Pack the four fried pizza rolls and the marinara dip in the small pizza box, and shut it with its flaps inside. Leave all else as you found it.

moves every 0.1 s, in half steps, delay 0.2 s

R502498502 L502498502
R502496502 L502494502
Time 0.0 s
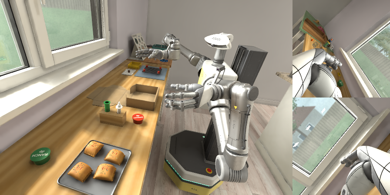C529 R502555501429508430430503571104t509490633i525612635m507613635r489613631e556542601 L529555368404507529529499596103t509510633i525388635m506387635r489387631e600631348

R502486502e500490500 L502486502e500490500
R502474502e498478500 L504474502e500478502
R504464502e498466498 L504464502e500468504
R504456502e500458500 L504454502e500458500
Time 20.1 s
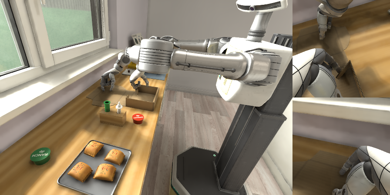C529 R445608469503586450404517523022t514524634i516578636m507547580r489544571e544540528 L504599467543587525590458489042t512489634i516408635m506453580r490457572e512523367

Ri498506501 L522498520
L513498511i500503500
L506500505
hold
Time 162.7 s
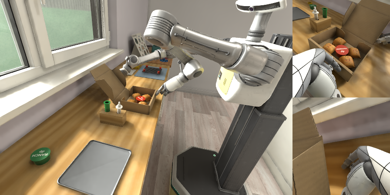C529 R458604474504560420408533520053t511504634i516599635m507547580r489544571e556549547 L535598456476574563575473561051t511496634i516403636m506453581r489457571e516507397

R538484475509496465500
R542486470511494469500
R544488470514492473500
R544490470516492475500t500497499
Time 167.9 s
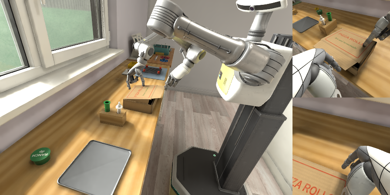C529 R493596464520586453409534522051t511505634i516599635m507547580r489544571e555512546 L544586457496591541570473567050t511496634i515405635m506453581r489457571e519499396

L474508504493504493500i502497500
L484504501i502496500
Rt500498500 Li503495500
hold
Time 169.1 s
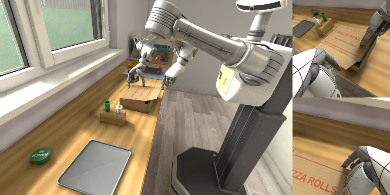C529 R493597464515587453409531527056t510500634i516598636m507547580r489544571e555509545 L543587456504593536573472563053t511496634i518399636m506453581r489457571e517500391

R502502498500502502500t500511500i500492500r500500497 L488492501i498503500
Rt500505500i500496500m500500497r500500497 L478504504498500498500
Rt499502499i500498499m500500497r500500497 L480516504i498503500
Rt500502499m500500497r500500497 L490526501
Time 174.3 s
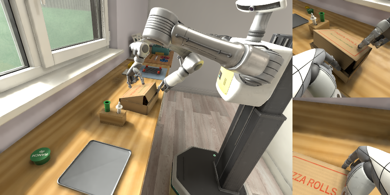C529 R493595462535575444424558529053t511503634i516597635m507547580r489543571e553517544 L536592455484580557577473559053t511496634i517400635m506453581r489457571e515506389

R508496495498504498500 L492498503508502505500i500501500
R508496497500504498500i501495500 L488498503511502507500
R506498498 L486500505509502507500i501500501
R506498496500502502500i500495500 L488500505506500505500
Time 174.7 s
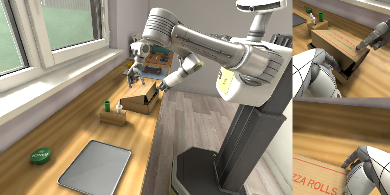C529 R494594462535574443425558530053t511503634i517598635m507547580r489543571e553517544 L534592456482576562578473556052t511496634i516402635m506453581r489457571e515506388

R506500496502502506500 L492498503504500504500
R508500497505500512500 Li501501500
R510502495505500516500t500501500e499478492
R510504495507500517500e501474494
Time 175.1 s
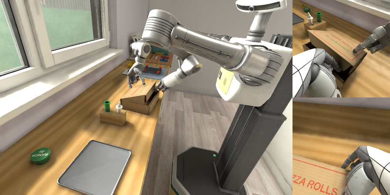C529 R494595462530577444422554532054t511502634i517597635m507547580r489543571e554515544 L532592457480574564579473556051t511496634i516404636m506453581r489457571e515507387

R510502495507500515500t501502500i500497501e499480492 L504498498
R510502495505500514500e500486494 Li502497500
R508502495503500510500i499498500e497492492
R506504496502500506500 L502498500i502496499
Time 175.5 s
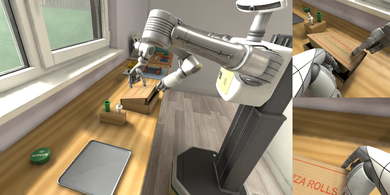C529 R495595461522582447417544534053t511503634i516597636m507547580r489543571e555510543 L533592456480574564578473556051t511496634i516404636m506453581r489457571e515507387

Ri500498500
R504502498
Li503496500
Ri500498500 L502498498
Ri500499500 L506498498500500502500i503495500
R506502498502498502500 L514496495
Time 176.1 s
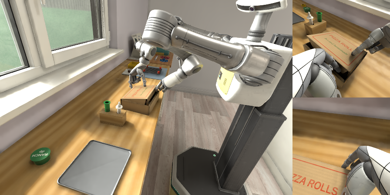C529 R495596461521582447417543534053t511503634i516598636m507547580r489543571e555509543 L533592456480574564578473556051t511496634i516404635m506453581r489457571e515507387

R506502498 L523494492500500500500
R506502498502498504500t500501500 L529492490500498500500
R508502497503498508500 L529490492i501497500e503494518
R508504497503498510500 L529486492i498501500
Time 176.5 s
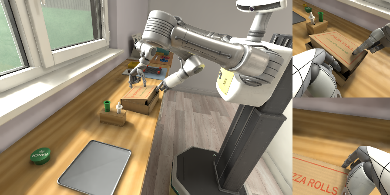C529 R496596461521583448416543534053t511504634i516598635m507547580r489543571e555509543 L536591455480574564578472556052t511496634i518400635m506453581r489457571e515508390

R508504497505500514500i500499500 L527484492i498503500
R508506495507500515500 L523482490
R508504495507500515500 L519480490
R508504495505500516500 L517480493
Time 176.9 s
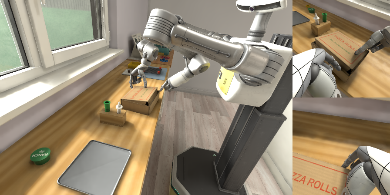C529 R497597461514586452412533534052t511504634i516598635m507547580r489543571e554505541 L542588453479574564578473557052t511496634i517401635m506453581r489457571e516505393

R508504495505500516500t500499500 L518480495
R506504496505500514500e493490483 L518478495
L516478495
Ri500501500 L512482497
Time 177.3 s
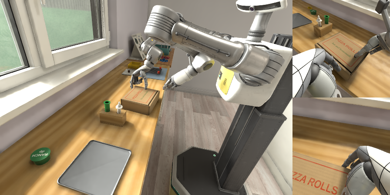C529 R497598461504589455409522535053t511504634i516598635m507547580r489543571e554502539 L545584452479574564578473557052t511496634i517402635m506453581r489457571e517502394

L506490500
hold
hold
hold
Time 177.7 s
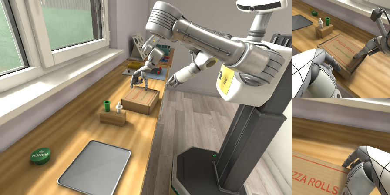C529 R497599461504589455409521535053t511503634i516599635m507547580r489543571e554502538 L547581452479574564578473557052t511496634i517402635m506453581r489457571e518501395

hold
hold
R502500502
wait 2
R500492500 L502494498
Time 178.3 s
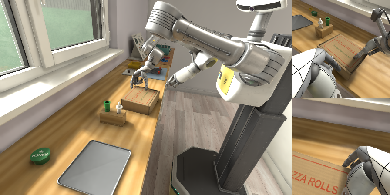C529 R497599461504589455409521535054t511503634i516599635m507547580r489543571e554502539 L547581452479574564578473557052t511496634i517402635m506453581r489457571e518501395

R498484500 L500486500
R496470504500500502500 L498476500
R497458512 L494470502
R506442528 L494466502
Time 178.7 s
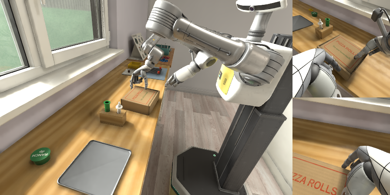C529 R496596461503589455409521535054t511503634i516599635m507547580r489543571e555500539 L546579452479574564578473557052t511496634i517402635m506453581r489457571e518499393

R519434541 L494466502
R535436553 L496472502
R545444562e567470557 L498482502
R552452566 L500492500
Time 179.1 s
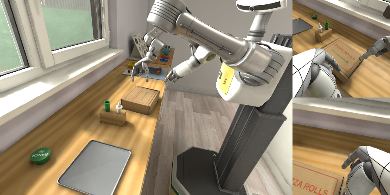C529 R500583470503589455409520536054t511503634i516599635m507547580r489543571e565493548 L544572453479574564578473557052t511496634i517402635m506453581r489457571e519493389

R551460564 L502496498
R540472549
R527482532
R513490513
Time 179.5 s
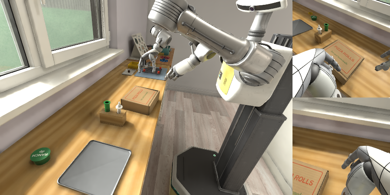C529 R510574484502589455409520536054t511503634i516599635m507547580r489543571e580489560 L544571453479574564578473557052t511496634i517402635m506453581r489457571e520493387

hold
hold
hold
hold
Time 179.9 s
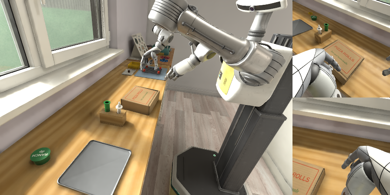C529 R511574485503589455409521535054t511503634i516599635m507547580r489543571e583489561 L544571453479574564578473557052t511496634i517402635m506453581r489457571e520493387

hold
hold
hold
hold
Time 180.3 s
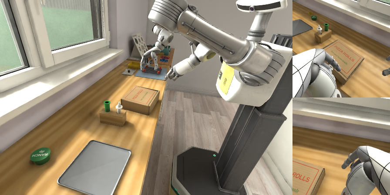C529 R511574485503589455409521535054t511503634i516599635m507547580r489543571e583489561 L544571453479574564578473557052t511496634i517402635m506453581r489457571e520493388

hold
hold
hold
hold
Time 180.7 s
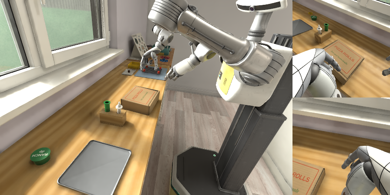C529 R511574485503589455409521535054t511503634i516599635m507547580r489543571e583489561 L544571453479574564578473557052t511496634i517402635m506453581r489457571e520493388

done
